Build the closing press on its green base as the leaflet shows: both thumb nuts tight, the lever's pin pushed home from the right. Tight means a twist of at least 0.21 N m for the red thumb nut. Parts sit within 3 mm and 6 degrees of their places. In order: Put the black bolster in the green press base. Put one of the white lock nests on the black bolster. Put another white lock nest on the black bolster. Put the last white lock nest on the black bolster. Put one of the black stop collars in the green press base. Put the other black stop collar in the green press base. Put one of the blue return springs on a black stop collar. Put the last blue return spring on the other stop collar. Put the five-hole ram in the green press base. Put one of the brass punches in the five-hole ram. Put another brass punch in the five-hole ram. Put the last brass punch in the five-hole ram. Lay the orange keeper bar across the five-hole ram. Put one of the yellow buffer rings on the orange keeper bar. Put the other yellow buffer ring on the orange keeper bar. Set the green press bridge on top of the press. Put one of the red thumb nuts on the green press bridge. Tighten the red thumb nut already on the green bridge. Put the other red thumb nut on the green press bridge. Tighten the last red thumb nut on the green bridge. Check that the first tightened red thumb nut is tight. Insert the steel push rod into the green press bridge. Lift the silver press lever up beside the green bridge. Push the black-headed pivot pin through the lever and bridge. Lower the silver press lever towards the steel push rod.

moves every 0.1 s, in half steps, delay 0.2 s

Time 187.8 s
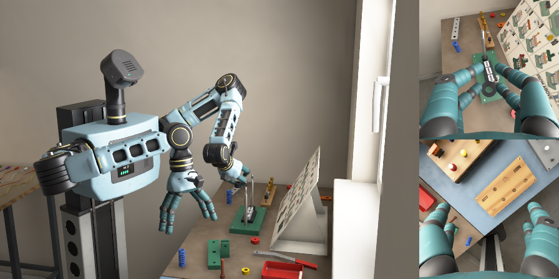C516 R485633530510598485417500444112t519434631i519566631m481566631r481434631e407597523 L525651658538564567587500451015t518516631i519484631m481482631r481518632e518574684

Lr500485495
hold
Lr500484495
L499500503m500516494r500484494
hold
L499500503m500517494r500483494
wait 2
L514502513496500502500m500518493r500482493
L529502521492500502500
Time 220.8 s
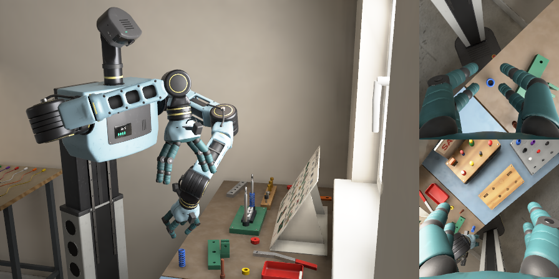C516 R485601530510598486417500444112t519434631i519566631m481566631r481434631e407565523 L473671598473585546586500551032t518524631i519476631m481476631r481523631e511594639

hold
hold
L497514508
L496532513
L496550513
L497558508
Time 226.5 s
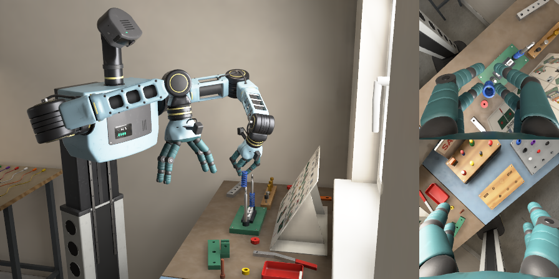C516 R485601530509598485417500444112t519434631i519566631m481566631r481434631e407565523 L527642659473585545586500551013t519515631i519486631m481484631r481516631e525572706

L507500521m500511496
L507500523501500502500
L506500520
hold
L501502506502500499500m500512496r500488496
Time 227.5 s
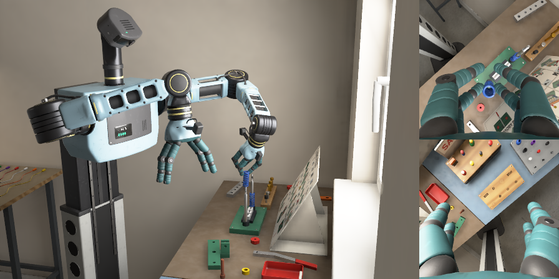C516 R485601530509598485417500444112t519434631i519566631m481566631r481434631e407565523 L529644664472584546586500551013t519515631i519486631m481484631r481516631e524573708

L498530501
L496518502
Lm500513495
Lr500486495
hold
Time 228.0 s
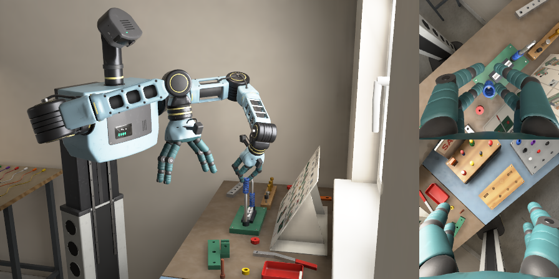C516 R485601530509598485417500444112t519434631i519566631m481566631r481434631e407565523 L529650664472584546586500551013t519515631i519486631m481484632r481516632e525575707

Lm500514495
Lr500486494
L499500498m500514494
L498502496
L498504496r500486494
L497508499
L498508501r500485494
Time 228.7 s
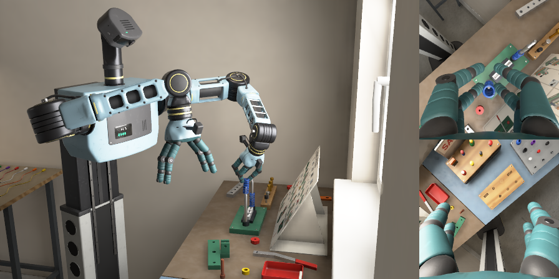C516 R485601530509598485417500444112t519434631i519566631m481566631r481434631e407565523 L529651663472584546586500551013t519515631i519486631m481485632r481515632e525575706

L498508501500500500500m500515494
hold
hold
hold
Lr500485493
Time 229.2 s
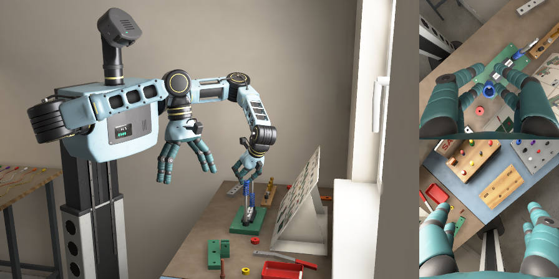C516 R485601530509598485417500444112t519434631i519566631m481566631r481434631e407565523 L529652663472584546586500551013t519515631i519486631m481485631r481515631e525576706

Lr500484493
hold
Lm500516493
L496514502
L496540502
L498566501
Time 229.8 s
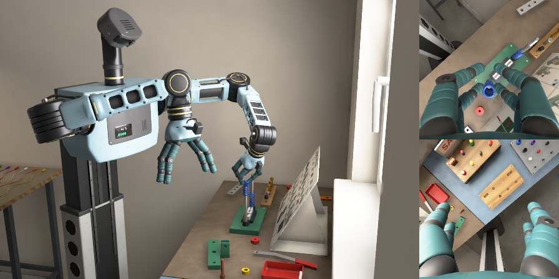C516 R485601530509598485417500444112t519434631i519566631m481566631r481434631e407565523 L529653663472584546586500551013t519515631i519486631m481485631r481515631e525576706

L498584501r500484493
L498590501
L497592499r500483493
L497582499
L499566498m500517493
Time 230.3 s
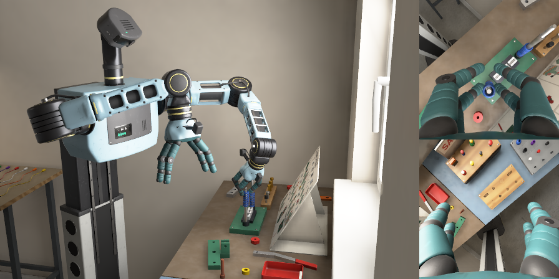C516 R485601530510598485417500444112t519434631i519566631m481566631r481434631e407565523 L529665664471584547586500552013t519515631i519486631m481485631r481515631e526581702

L499544498
hold
hold
Lr500482493
hold
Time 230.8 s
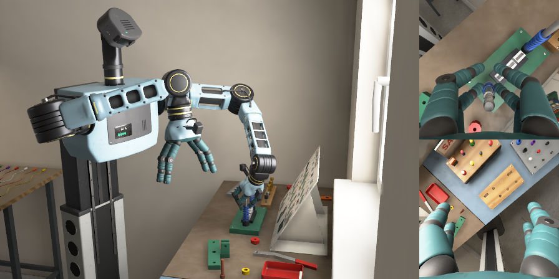C516 R485601530510598485417500444112t519434631i519566631m481566631r481434631e407565523 L529678664471584547586500551013t519515631i519486631m481485631r481515631e527586697

hold
L498500501500500500500m500518492
hold
Lr500481492
hold
Lt500510500i500490500m500508494r500491494
L499498498t500516500i500484500m500500496r500499496
Lt500514500m500497496r500502496
Li500491500m500495498r500504498
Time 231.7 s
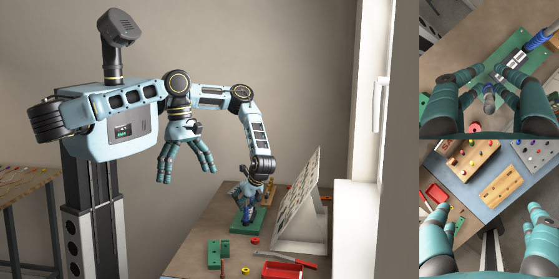C516 R485601530510598485417500444112t519434631i519566631m481566631r481434631e407565523 L529678664472584547586500551015t519516631i519484631m481485631r481515631e527586697

Lm500494499r500506499
Lm500493501r500507500
Lm500491503r500509502
Lr500508503
L503492496m500494502
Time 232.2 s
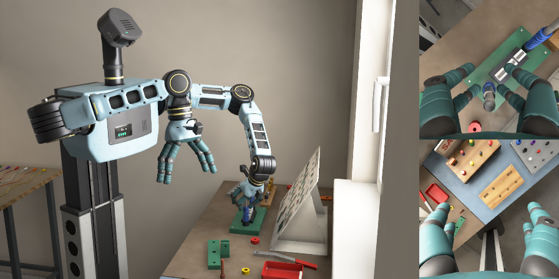C516 R485601530509598485417500444112t519434631i519566631m481566631r481434631e407565523 L529678663472584547586500551043t519530631i519470631m481478628r481521628e527586697

L511474478m500497501
L521456462r500502501
L526442450
L528432450496508497500
L521422458487526493500
